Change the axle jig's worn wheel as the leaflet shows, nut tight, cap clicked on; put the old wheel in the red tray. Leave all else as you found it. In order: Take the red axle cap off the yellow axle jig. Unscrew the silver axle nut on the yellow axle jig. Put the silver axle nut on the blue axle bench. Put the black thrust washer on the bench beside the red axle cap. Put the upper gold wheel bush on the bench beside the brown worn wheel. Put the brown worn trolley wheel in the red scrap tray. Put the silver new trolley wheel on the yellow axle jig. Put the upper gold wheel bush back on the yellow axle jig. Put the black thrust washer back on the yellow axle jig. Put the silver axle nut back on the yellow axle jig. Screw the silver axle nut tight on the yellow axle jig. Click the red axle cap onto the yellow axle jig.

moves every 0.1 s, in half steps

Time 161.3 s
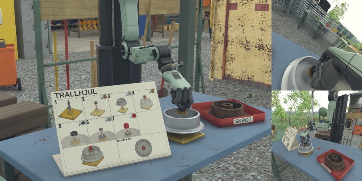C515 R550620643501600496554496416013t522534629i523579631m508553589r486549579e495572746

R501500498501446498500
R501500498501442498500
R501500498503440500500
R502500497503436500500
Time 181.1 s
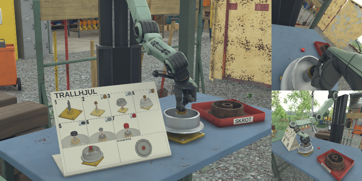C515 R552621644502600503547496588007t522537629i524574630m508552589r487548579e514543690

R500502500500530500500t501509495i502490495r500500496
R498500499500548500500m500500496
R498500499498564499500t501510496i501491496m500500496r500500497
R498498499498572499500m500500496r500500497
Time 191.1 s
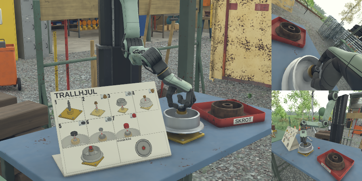C515 R551621643503600499598497480010t521534630i524573631m508553586r487548575e498567725

R502502501500572500500m500500496r500500497
R502502501500568500500m500500496r500500497
R503502502498564499500m500500496r500501497
R503502502498562499500
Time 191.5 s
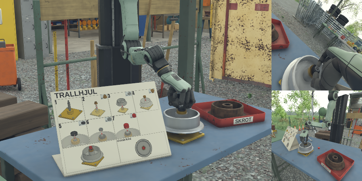C515 R550621643502600498576497435010t521534630i524573631m508553580r487549571e496571740

R503502502498558499500m500500497r500501497
R503500500498556499500m500500497r500501497
R503502500500556500500
R503502500499554502500m500501498r500502499
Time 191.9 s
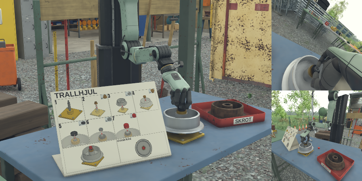C515 R550621643501600498543497410010t522534630i524573631m508553577r487550568e496573747

R503500500497554500500
R503502500497556500500
R503502500499556502500
R503502500500558500500
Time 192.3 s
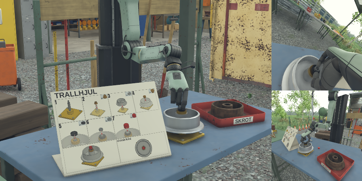C515 R550621644500600497503497400010t521535630i524573631m508554576r487551568e497573748

R503502500499562502500
R503502500499566502500
R503502500499570502500
R503502500500572503500
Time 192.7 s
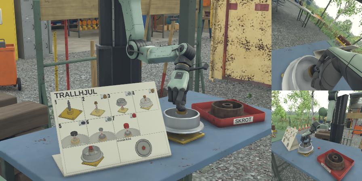C515 R550621644499600497455497411010t521535629i524574631m508554576r487551568e504571742

R501502498500574503500
R501502498500574503500
R501502498500574503500
R501502498500574503500
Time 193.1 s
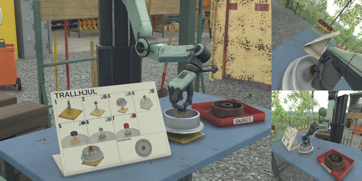C515 R551621645498600497415497447010t520535629i524574631m508554576r487551568e516566731

R500502497503574502500
R498502499503568502500
R498502499502558504500
R498500499503542502500
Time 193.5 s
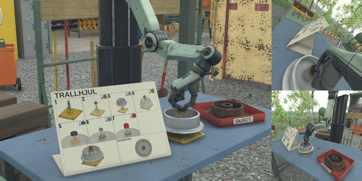C515 R551621645497600499401497490010t520535629i524574631m508554576r487551568e526558718

R497500500503520502500
hold
hold
Rt503506498i501494498
R496502499502500501500t499500500i500499500
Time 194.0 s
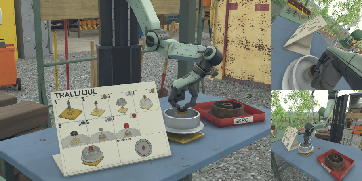C515 R551621645497600499400497494010t520535630i524574631m508554576r487551568e527556716

R496502499502486501500t500499500i500501500
R496502499503468502500
R497500498502450501500t500499499i500502500
R496500499502436501500t500499499i500502500
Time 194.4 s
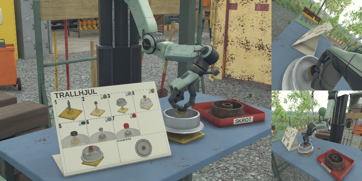C515 R551621644497600499406497465012t520533629i524575630m508554576r487551568e523561722

R496500499499430502500t500498500i499503501
R498500499497428500500t500498500i499503501
R498502499498428499500
R498502499500428500500t500501500
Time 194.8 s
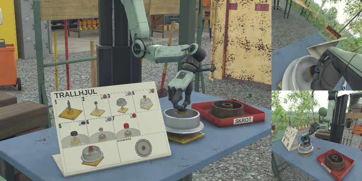C515 R550621644498600498439497421016t520531629i523578631m508554576r487551568e512568735

R498502499497428500500t500502500
R498502499498428499500
R498502499498432499500
R500502497498436499500
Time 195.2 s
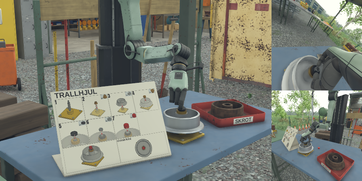C515 R550621644499600497488497401015t520532629i523578631m508554576r487551568e501572745

R500502497498440499500t500501500
R500502497498446499500
R500502497498448499500
R501502498501448498500
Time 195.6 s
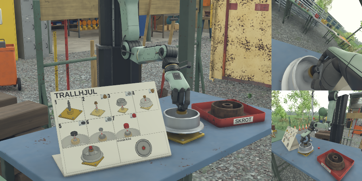C515 R550621643500600496530496405015t520532630i523578631m508554576r487551568e496573748

R501502498501446498500
R500502497500446500500t500502500
R500502497500446500500i501500501
R501502498500446500500
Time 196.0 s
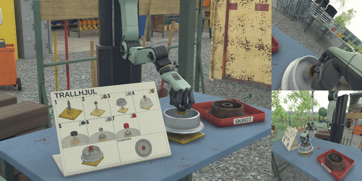C515 R550621643502600497566496425014t520533630i524578631m508554576r487551568e496572745

R501502498500444500500t500502499
R503502500502440501500
R503502500502436501500
R503502500503432500500i499499500
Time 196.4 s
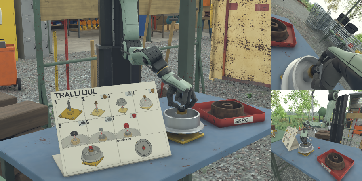C515 R551621643503600497593496463014t520533630i524578631m508554576r487551568e497570735

R503502500503428500500
R503502500502428501500
R503502500502428501500t501502499
R503502500502428501500
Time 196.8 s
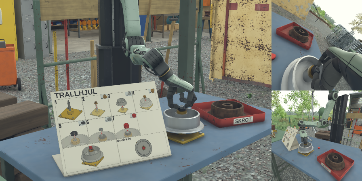C515 R551621643504600499598496518014t520533630i523577631m508554576r487551568e500565718

R504502501502428501500
R503502502502428504500t500502499
R503502502502428504500
R503502502500428503500
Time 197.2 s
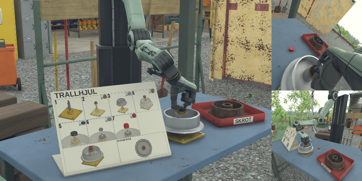C515 R552621643504600501574496567013t520533630i523577631m508554576r487551568e506554701

R502502504502432501500
R502502504500442503500i500501500
R502500504500460503500
R502500504502480504500
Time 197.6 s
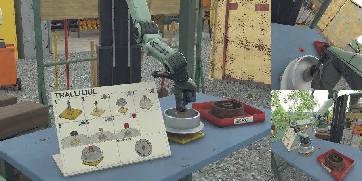C515 R552621643503600503545496589013t520533630i523577630m508554576r487551568e513544691

hold
Rt499502498
hold
Rt502502499i500497500m500498514r500497512
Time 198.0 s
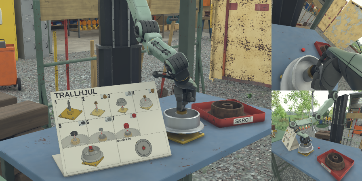C515 R552621643503600504544496590013t520533629i523577630m508554576r487551569e514543690

R500500503499502502500t502501499i500495500
hold
Ri500499500
R498502503500508503500t501505498i500497498m500501499r500500499
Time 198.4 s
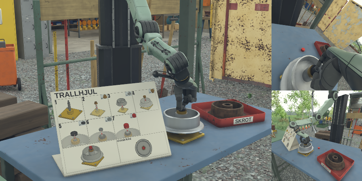C515 R552621643503600503545496589011t521533630i524574631m508552590r487548580e514543690

R498502503500522503500t501510496i501493496m500500496r500500496
R499502502502540501500t502513494i502490495
R499502502500558500500m500500496r500500496
R498500503500568500500t502512495m500500496r500500497
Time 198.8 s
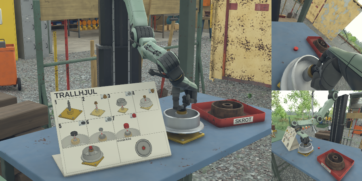C515 R552621643503600502573496568010t521534629i524574630m508552585r487548575e509550696

R496500505500570500500m500500496r500500497
R498502506500570500500m500500496r500501497
R499502504500572500500t502512494m500500496r500501497
R499502504500572500500m500500496r500501497
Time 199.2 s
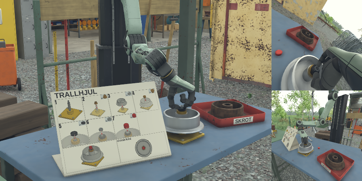C515 R551621642503600500598497522010t521534630i524574630m508552579r487549571e501561712

R499502504501572498500m500500497r500501497
R501502506501572498500m500501498r500501497
R501502506500570500500m500501498r500501498
R502500504500570500500m500501499r500502499
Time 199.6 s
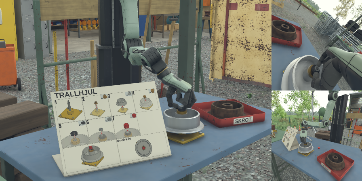C515 R550621642503600499595497469010t521535630i524574630m508553576r487551568e498569729

R504500505500570500500m500501499
R504500505497566500500
R503500502497562500500
R503500502498558499500
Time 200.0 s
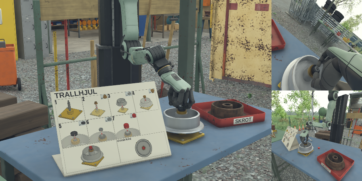C515 R550621643502600498569497428010t521535630i524574630m508554576r487552568e496572742

R503500502498554499500
R504500501499548502500
R504500501499532502500
hold
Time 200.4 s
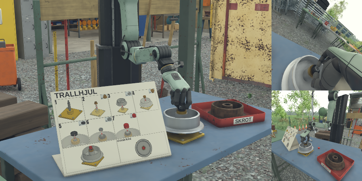C515 R550621643501600497546497411010t521535630i524574630m508554576r487552568e496573747

hold
Rt502510495i501492496
R506500499498498499500t501504498i501497499
R506500499498484499500t500499500i501500500
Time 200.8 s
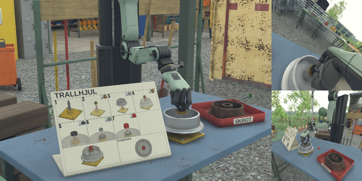C515 R550621643502600497548496413011t520534630i524574630m508554576r487552568e495573747

R506500499500468500500i500501500
R504502498500456500500t500499500
R502500497500450500500t500499500i499502500
R502500497500444500500t500498499
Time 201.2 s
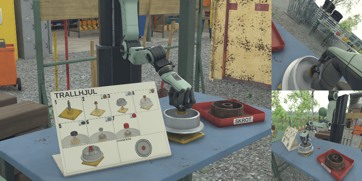C515 R551621643503600497576496435014t520532630i524575630m508554576r487552568e496572743

R501500498500440500500i499502500
R501500498500436500500i500502500
R501500498502432501500
R501500498502432501500t500502500
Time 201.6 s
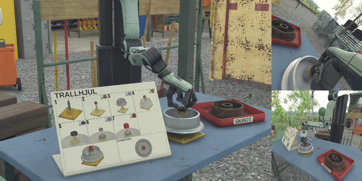C515 R551621643503600498598496479016t521531629i524577630m508554576r487552568e497569731

R501500498502442501500m500500501r500500501
R501500498503456500500t502502499m500498514r500496512
R500500500503478500500t502503498i500497499m500498512r500496510
R502500501502494501500t501504498m500500504r500499503
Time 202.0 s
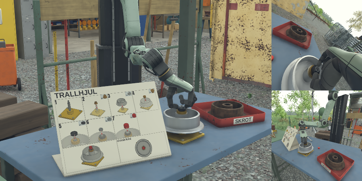C515 R551621643504600500600496506012t522533629i524576630m508552587r487548577e499565720

R502500501t501502500i500502501m500501503r500500503
Rt500502499
R503500502t500501499i500499501
Ri500495500
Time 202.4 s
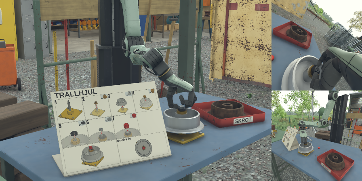C515 R551621643504600500600496506013t522532630i524577630m508553589r487548580e499565720

hold
Ri500495500
Ri500499500
Rt501512495i501492496m500500498r500500498
R500502500500504500500t502520491i503485491m500500496r500500496
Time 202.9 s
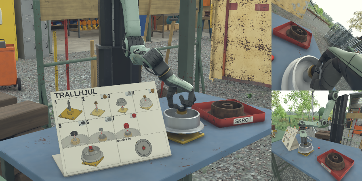C515 R551621643504600500600496506011t522533630i524573630m508553588r487548579e499565720

R502502501500512500500t503525487i504480488
R502502504502520501500m500500496r500500496
R502502504500528500500t503525488i504479488m500500496r500500497
R504502505500536500500t503525487m500500496r500500497
